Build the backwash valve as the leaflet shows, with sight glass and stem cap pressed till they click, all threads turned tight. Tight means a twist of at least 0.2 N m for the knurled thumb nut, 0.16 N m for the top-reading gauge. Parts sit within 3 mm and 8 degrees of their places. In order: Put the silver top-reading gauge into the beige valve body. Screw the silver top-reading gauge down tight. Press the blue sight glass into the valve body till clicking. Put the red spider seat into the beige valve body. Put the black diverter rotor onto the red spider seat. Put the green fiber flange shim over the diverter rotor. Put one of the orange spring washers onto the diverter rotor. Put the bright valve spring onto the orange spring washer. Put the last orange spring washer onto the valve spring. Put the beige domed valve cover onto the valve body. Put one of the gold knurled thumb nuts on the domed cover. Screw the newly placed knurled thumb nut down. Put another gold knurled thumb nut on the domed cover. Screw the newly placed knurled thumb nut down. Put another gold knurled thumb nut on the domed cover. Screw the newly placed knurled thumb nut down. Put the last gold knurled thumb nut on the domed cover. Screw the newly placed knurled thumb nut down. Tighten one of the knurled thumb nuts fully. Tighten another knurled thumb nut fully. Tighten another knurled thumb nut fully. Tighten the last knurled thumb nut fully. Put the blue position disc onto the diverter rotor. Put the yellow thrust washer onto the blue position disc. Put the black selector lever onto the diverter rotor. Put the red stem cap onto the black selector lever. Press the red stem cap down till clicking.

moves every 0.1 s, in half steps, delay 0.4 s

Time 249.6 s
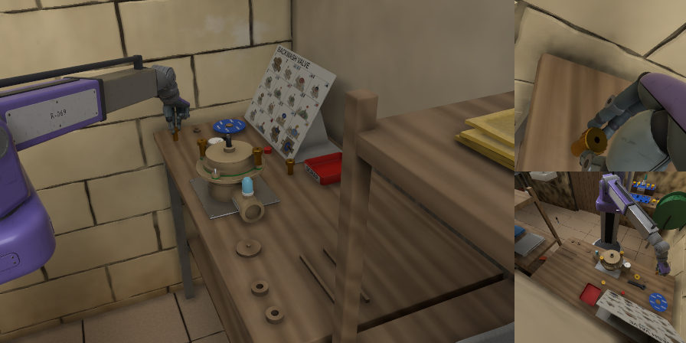C529 R425654611499600491508509599020t515529621i524564623m506563623r492529572l484530562e420598564

R588448410499422502500r500500496
R591452408499420502500i498491498m500491496
R592456406500418500500
R592458406498418499500r500500497
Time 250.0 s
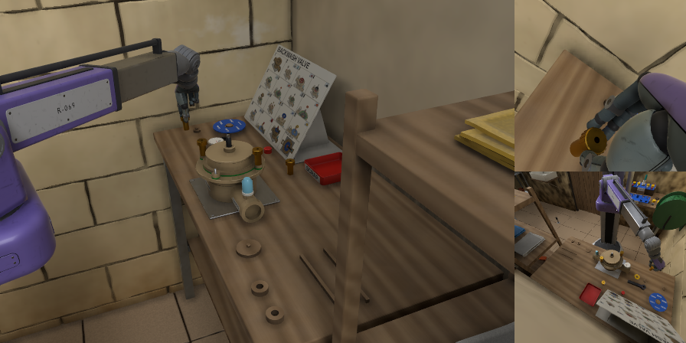C529 R440640596503600492463509592019t515529622i524563623m506562623r492528568l483530559e441585553

R593462404498418499500
R593468404497418501500
R590474405497420501500
R586482410496424498500
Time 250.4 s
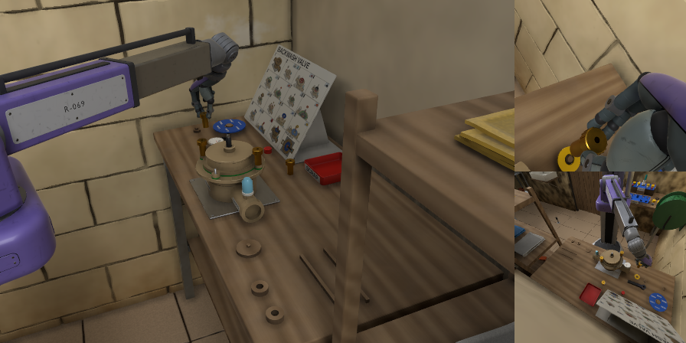C529 R459631577507600496419508558019t515529622i523564623m506562623r492528566l483531557e465578546

R569494426496438498500
R547510451497458501500
R523514473497478501500
hold
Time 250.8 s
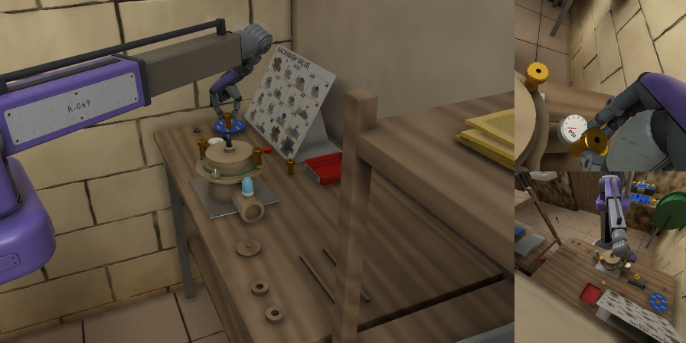C529 R477626559509600500401509506019t515529622i523564623m506562623r492528565l483531557e483573542

R502500496
hold
hold
R501510498498498504500
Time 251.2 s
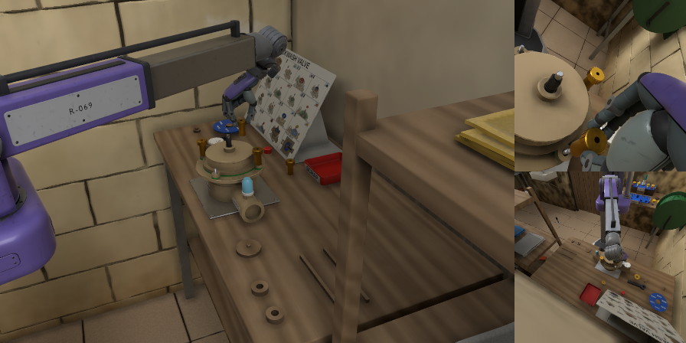C529 R483628553508600501401508486019t515529622i523564623m506562623r492528565l483531557e489575541

R502522496498498508500
R502528496
R500524496498500504500
R497520497
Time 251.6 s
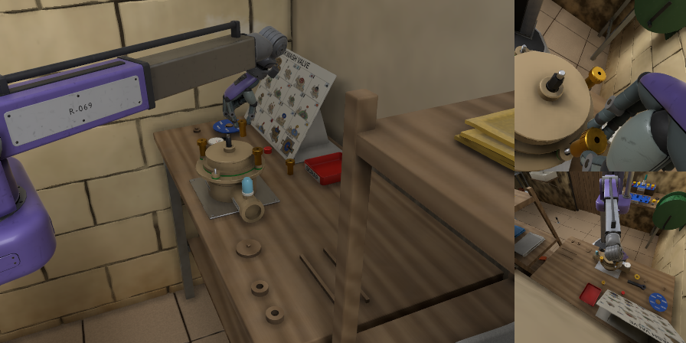C529 R483629553508600501401508486019t515529622i523564623m506562623r492528565l483531557e489576542

R499516497
R499510497
hold
hold
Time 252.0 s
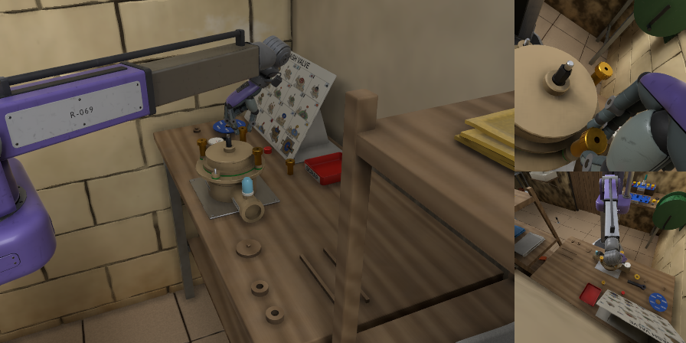C529 R483635553504600499401504485019t515529622i523564623m506562623r492528565l483531557e491582542

R502498496501546498500
R501500498501592498500
R502498496501616498500
R502498496501618498500
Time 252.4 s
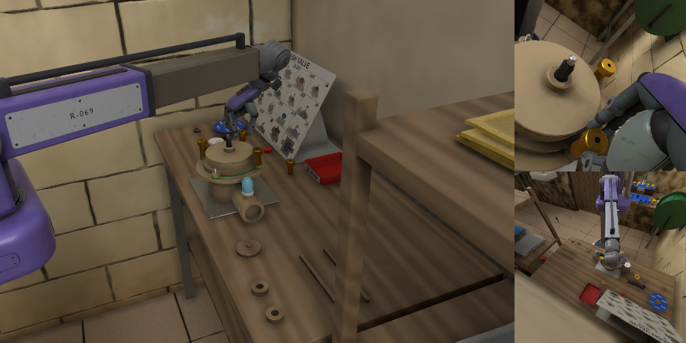C529 R483636553504600499401504485019t515529621i523564623m506562623r492528565l483531557e491583542

R502500496501620498500
R500500496503620499500
R500500496501620498500
R500500496501618498500
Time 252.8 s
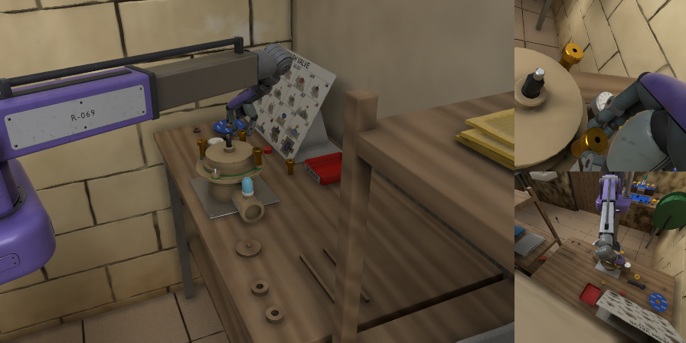C529 R483637553504600496415506553019t514529621i523564623m506563623r492528565l483531557e488583526

R500500496501618498500
R500500496501618498500
R500500496499618497500
R500500496498618499500
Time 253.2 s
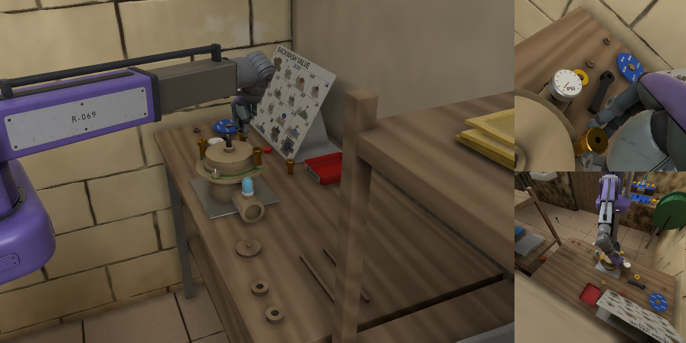C529 R484637553500600493483507598019t514529621i523564623m506563623r492528565l483531557e474583512

R500500496498620499500t503515495r500501498
R498500495498620499500
R497500497498620499500
R497500497498618499500
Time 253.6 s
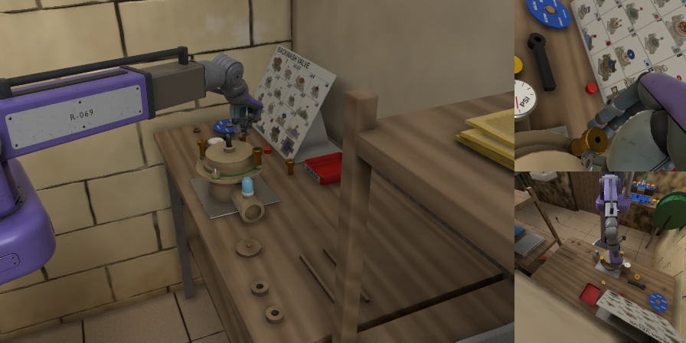C529 R484637552495600495560507580019t514530621i524564623m506563623r492528565l483531557e456582512

R497500497498618499500
R497500497498620499500
R499498497497620501500
R499498497499620502500
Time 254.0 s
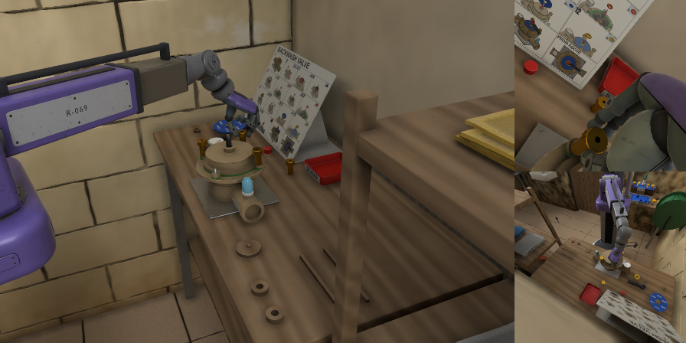C529 R484637552492600500599508510019t514529621i524564623m506563623r492529564l483531557e446582525

R498500499499618502500
R496500498499618502500
R498500499499620502500
R498498499501610503500
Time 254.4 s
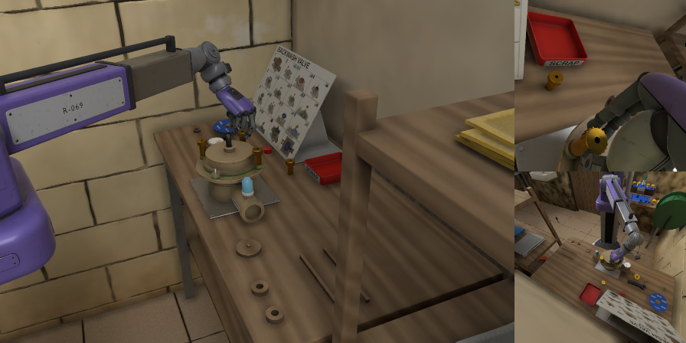C529 R483637552494600506574508434019t514529621i524564623m506563623r492529564l483531557e450582543

R498498499499572502500
R501498498499530502500
hold
hold
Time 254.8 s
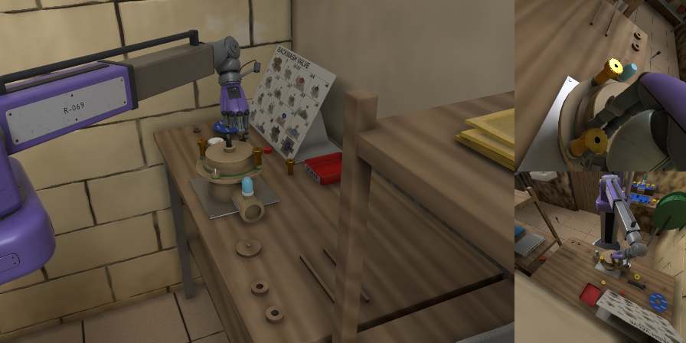C529 R483637552501600509503509400019t514529621i524564623m506563622r492529564l483531557e464582554

Rt502512496i499493498m500493497
Rt501504499i500498499m500498499r500500499l501500500
R501500498502498501500t500499500i500501500m500501500r500500501l501500500
R501500498502490501500r499500500l500500501
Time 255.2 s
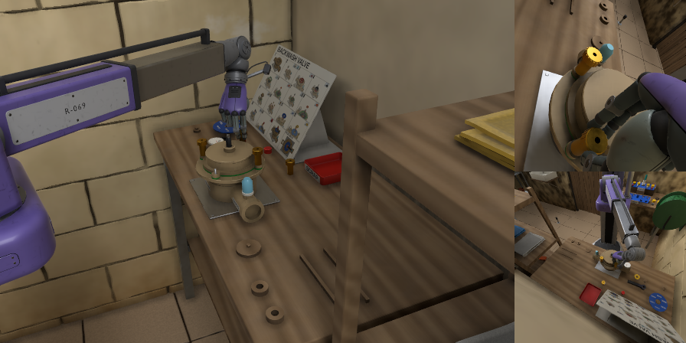C529 R483637552501600508490508401019t514529621i524564623m506563623r492529564l483531557e468583555

R501500498502452501500t500499500i500501500m500501500r500500499l500500501
R501500498500410500500t500499500r500500499
R499498497501386498500t500497500i500503500m500502500
R501498498501380498500t500495500i499506500m500506500r500500503l500500503
R501498498501378498500t501496500i500505500m500507500r499501506l500500505
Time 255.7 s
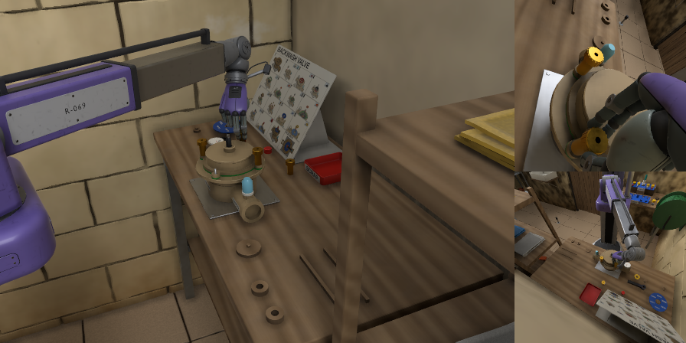C529 R483637552500600509495509401023t514528622i524565623m506565623r492529565l483531557e465583554

R502498496501376498500t501498500l499501510
R499498497503376499500m500501500l499501506
R499498497503376499500r500501503
R501498498503378499500r500501503l500501502
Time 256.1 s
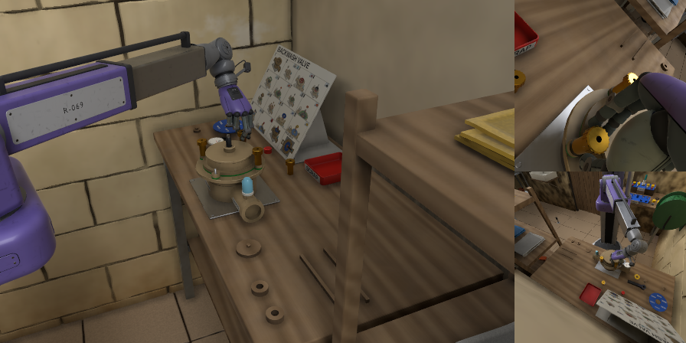C529 R483637553493600506567509426030t514524622i523570623m506569623r493529566l483531558e451583544

R501498498503378499500r500501503l501501503
R501498498502378501500r500501503
R501498498502380501500r499501503l500501502
R501496498504380502500l500500502
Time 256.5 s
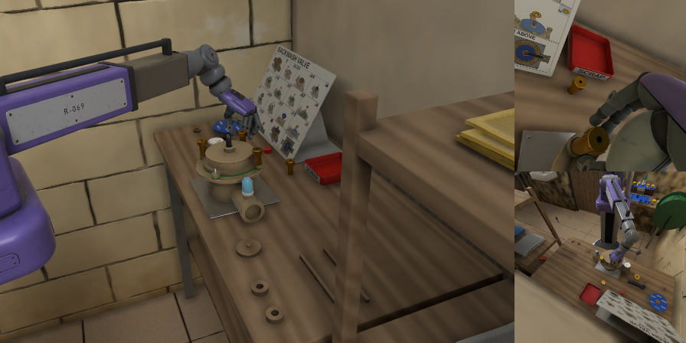C529 R483637552490600499599510504034t515523622i524572623m506572623r492530572l482531565e447582525

R501496498504378502500r500500502l500500502
R498496499504378502500
R498498499503378503500l500500501
R498498499503378503500l500500502
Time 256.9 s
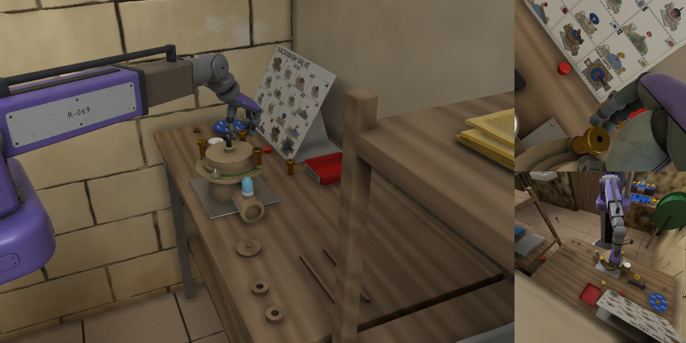C529 R483637552495599491562510577034t515523622i524572623m506572623r491531576l482532568e457582513

R498498499501376503500
R499496497501376503500
R499496497498376504500
R498498495498378504500
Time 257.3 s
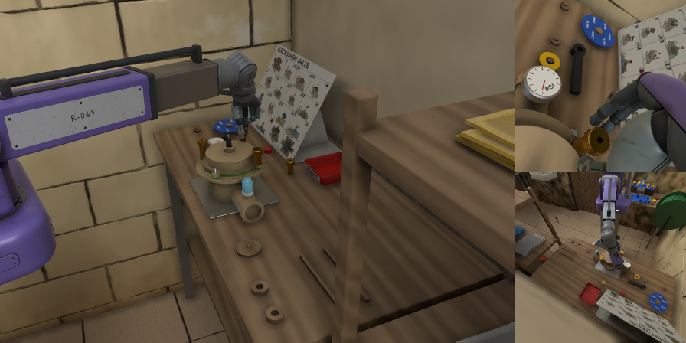C529 R483637553503599490482510598034t515523622i524572623m506572623r492531578l482532569e475583514

R498498495498378504500
R498496495499378502500
R499496497497386501500
R499496497497426501500
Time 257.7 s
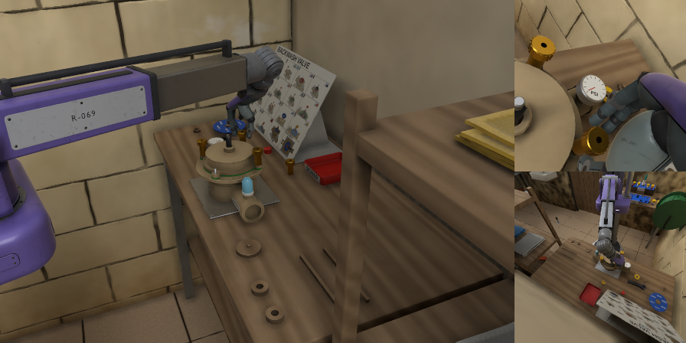C529 R483637553509599496414510550034t515523622i524572623m506572623r492531578l482532571e487583529

R499496497497470503500
hold
hold
R499498497500500500500
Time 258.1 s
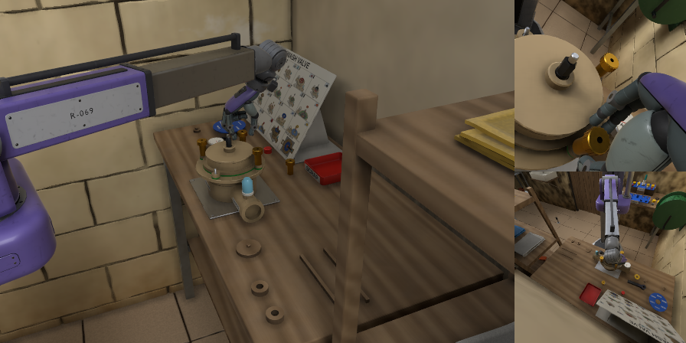C529 R483637553509599504405510472034t515523622i524572623m506572623r492531578l482532571e487583544

hold
hold
Rt500503500i500498500m500496500
Rt500504500i500496500m500495500
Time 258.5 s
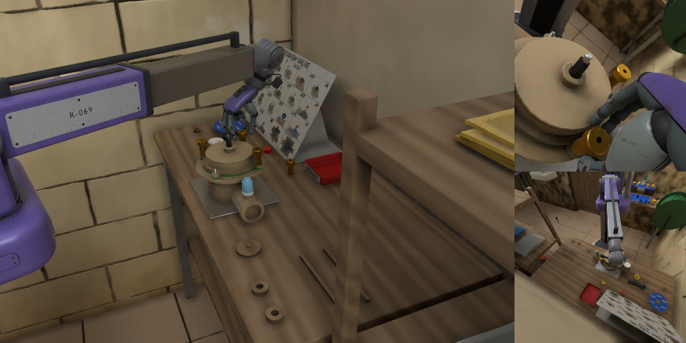C529 R483637553508600503406509466034t515523622i524572623m506572623r492531578l482532571e487583545

Rt500504500m500495500
Rt500504500i500496500m500495500
Rt500503500i500496500m500495500
Rt500501500i500496500m500495500
Rt500498500i500496500m500500499
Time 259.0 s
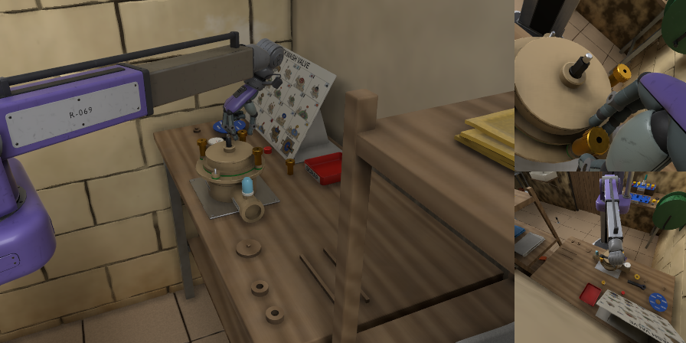C529 R483637553508600503406509467026t515526622i524568623m506567623r492531578l482532571e487583545

Rm500500499
Rt501507498i499498499m500495498r500500499l501500499
Rt501513497i499495499m500492498r500499496l502499496
R501498498500526500500t501509498i499497499m500494499
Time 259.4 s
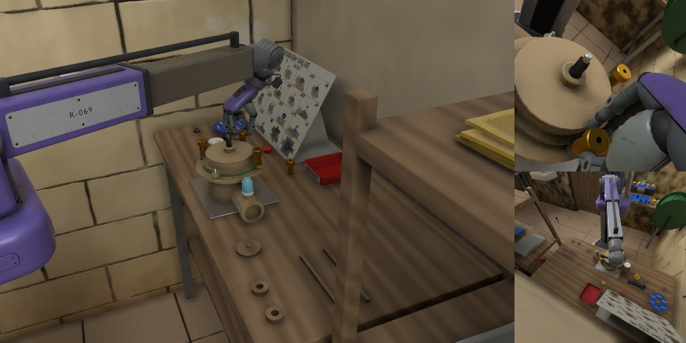C529 R483637552508600503406509467023t515527622i524565623m506564623r492531578l482532571e487583545

R500498500500570500500t501509498i499495499m499494498r500499496l502499496
R501498498501606498500t501511497i499494498m499493497r500499496l502499496
R501498498501620498500t501513497i499493499m499492497r500499496l501499496
R501498498502624501500t501514495i499492498m500491496r500499496l501499496
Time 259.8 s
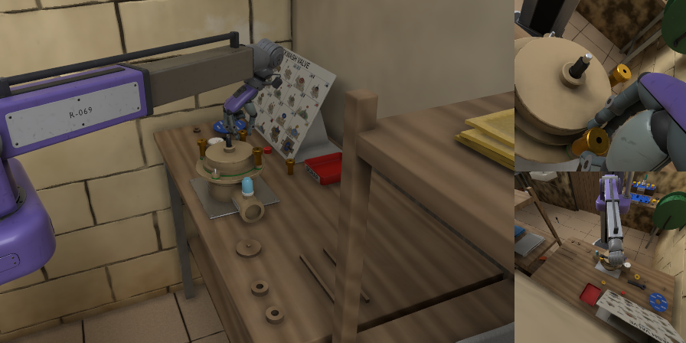C529 R483637553508600502404509472020t515528621i524564623m507563623r492531576l483531567e488583544

R501498498502624501500t501516495i499492498r500499496l501500497
R501498498503622499500t501517494m500490496r500499496l501500497
R502498496501622498500r500499496
R502498496501624498500r500499496l500500498
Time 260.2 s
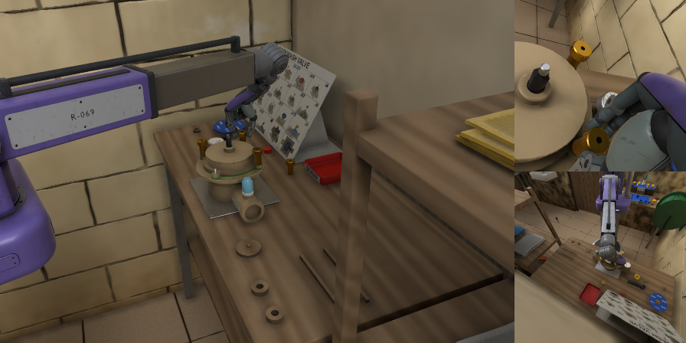C529 R483637553508600495413509548020t515529622i524564623m506563623r492529572l484530563e487583528

R502498496501624498500i498492498r500499496
R502498496501624498500
R500498496501622498500r500500497l500501499
R501498494501622498500
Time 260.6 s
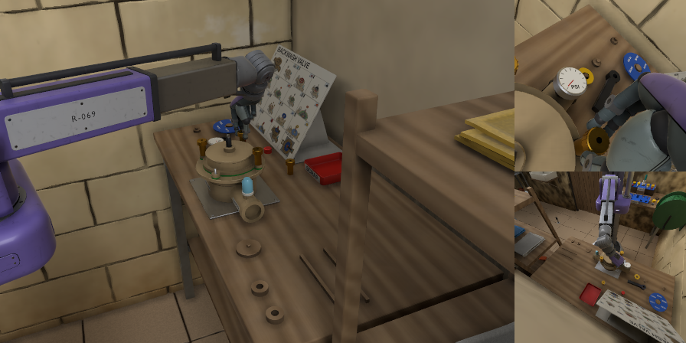C529 R483637553501599490479510597019t515529622i524563623m506563623r492528568l484530559e474583514

R501498494499622497500
R500498496499622497500
R500496496497622497500t502516495r499501498
R498498495497624497500
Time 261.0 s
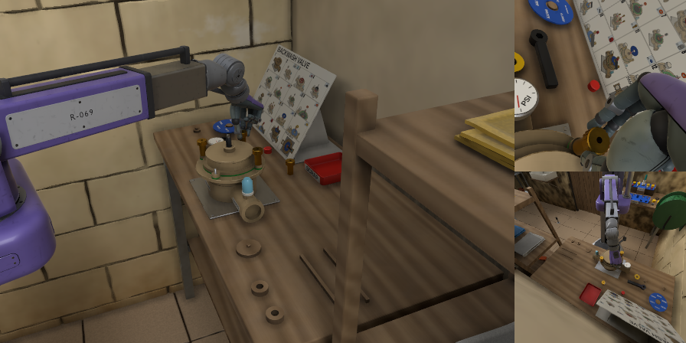C529 R484638553493599493560510579019t514529621i524564623m506563623r492528565l483530557e457583513

R498498495497624497500
R498498495498622499500
R498496495498624499500
R497498497498624499500
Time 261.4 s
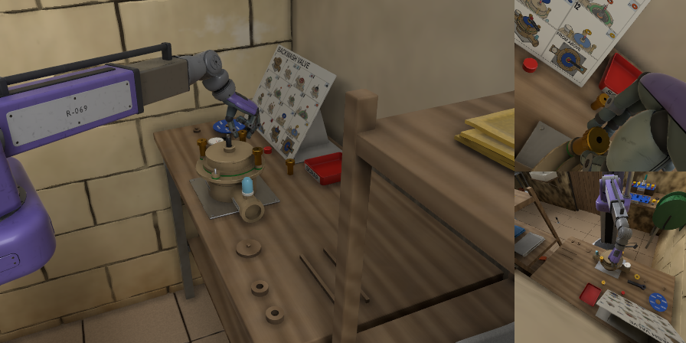C529 R484638552490599500599510506019t515529621i524564623m506563623r492528564l483531557e447583526

R497498497497622501500
R497498497497622501500
R496498498499622502500
R496496498499596502500
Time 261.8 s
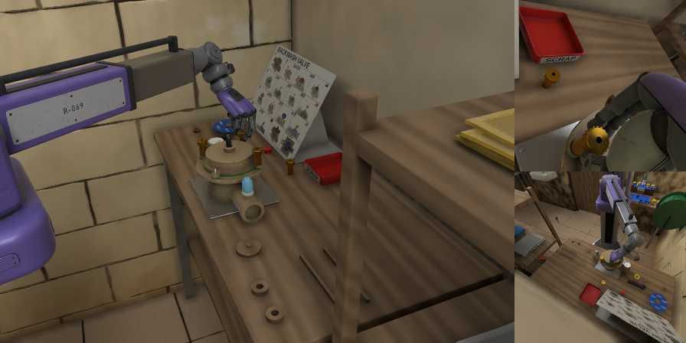C529 R483638552494600508569510428019t515529622i524564623m506563623r492529564l483531557e451583544

R499496497498552504500
hold
Rt501511497i499495499m500492497r500500498
hold
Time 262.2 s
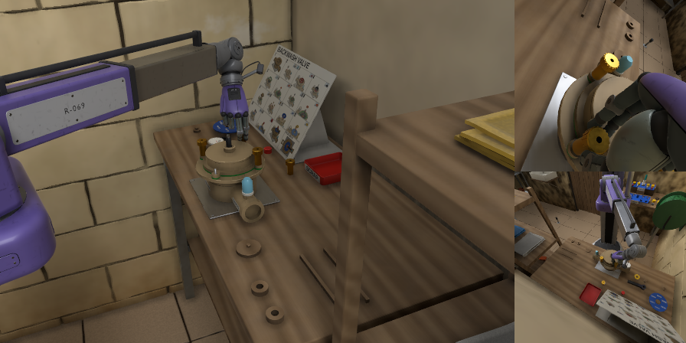C529 R483638552501600510497510401019t515529622i524564623m506563623r492529564l483531557e466583554

Rt501508498i499496499m500494498r500500499
Rt500503499i500498499m500498499
Rt500500499i500501500m499500500r500500501l500500501
R499498497500498500500t500500499m500501500r499500500l500500501
R499498497500490500500t500499500i500501500r499500500l501500500
R501498498501452498500i500501500m500501500r500500499l500500499
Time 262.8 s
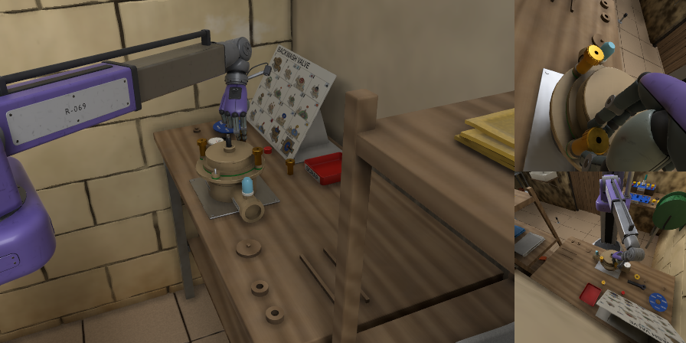C529 R483637552501600509490509401020t515528622i524564623m507563623r492529564l483531557e468583555

R501498498501410498500t500497500i500503500m500503500
R502498496500386500500t500496500i500505500m500508500r500500503l500500504
R502498496500378500500t500497500m500509499l500500505
R501498498501376498500i500503500m500508499r500502509l500501510
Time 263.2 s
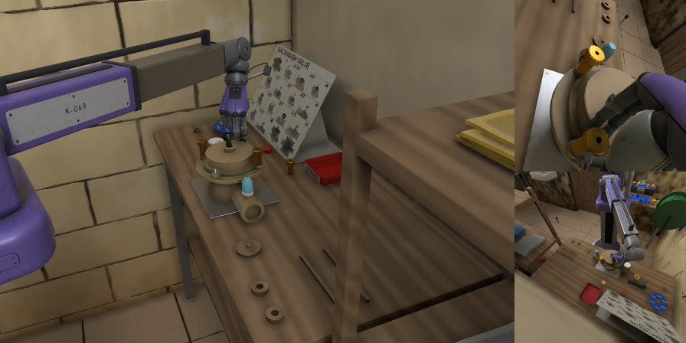C529 R483638552500600509495509401023t515527622i524566623m506565623r492528565l483531557e465583554

R501498498501378498500m500505500l500501505
R501498498503378499500m500500501r500501505l501500506
R501498498503378499500m500497501r499501503l500500505
R501498498503378499500r499501503l500501502
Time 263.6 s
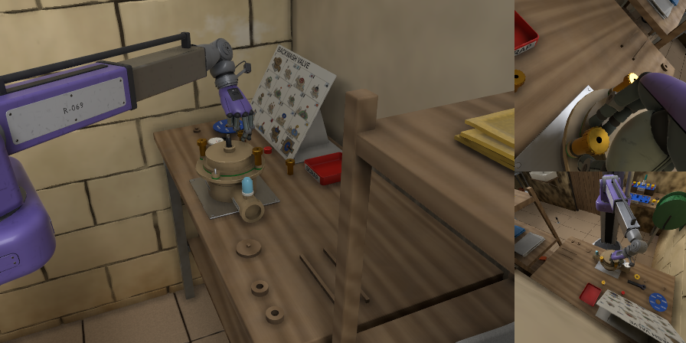C529 R483637552493600506567509427033t515524622i524570623m506572622r492528568l482531560e451583543

R500498500503378499500r500501503l500501502
R500496500504378500500l500501502
R500496500504378502500r500500501l500501503
R501496498504380502500
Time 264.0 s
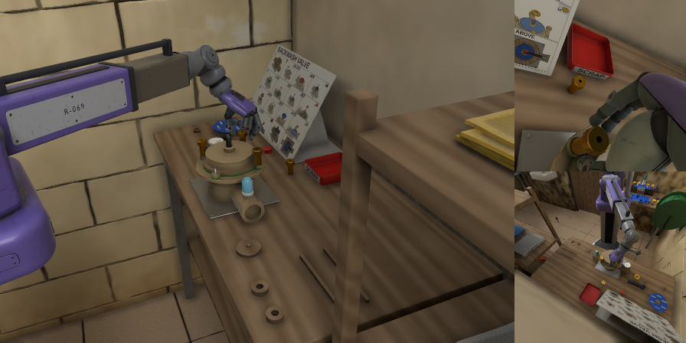C529 R483638552490600498599510504034t515523622i524571623m506573623r492530575l482531567e447583525

R501498498504378502500
R501496498504378502500l500500501
R500496500504378502500
R498496499501376503500
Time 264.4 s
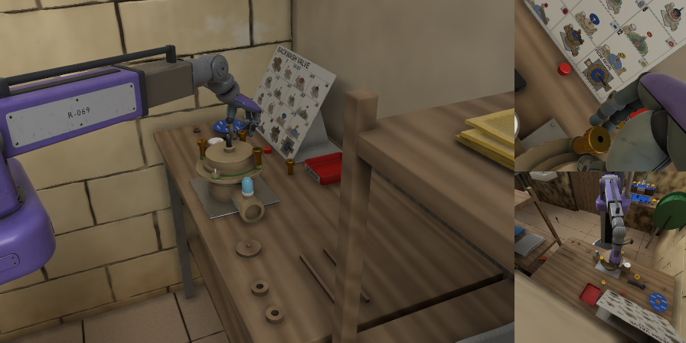C529 R483638553494599491562510578033t515523622i524571623m506572623r492531578l482532569e457583513

R498496499501376503500
R499496497500378504500
R499496497500378504500
R497498497499376502500
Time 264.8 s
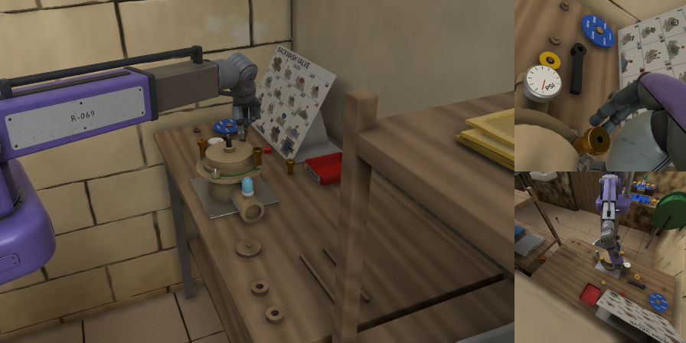C529 R483638553503600491482510598033t515523622i524571623m506572623r491531578l482532570e475583514

R498498495499378502500
R500496496497376501500
R500496496497386503500
R500496496497426503500
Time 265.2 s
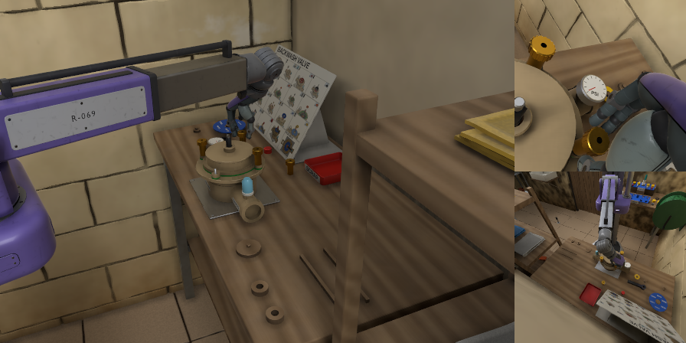C529 R483638553509600496414510551033t515523622i524571623m506572623r491531578l482532570e487583528

hold
hold
R499498497500500500500
hold
